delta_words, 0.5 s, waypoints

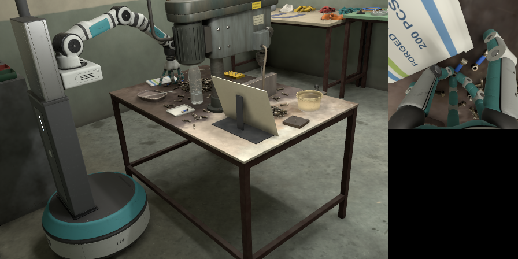R -200 713 2297, 0 100 0, 58 0 -81, 7, tips 0 -11 146, 89 -29 145, 7 10 146, -7 9 146, -89 -29 145. Base. Camera 728, -4 42 91, 100 9 0

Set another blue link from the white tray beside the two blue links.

R down 1 open 8t500495500i502499499m503504500r497504500l498500499 B500500500
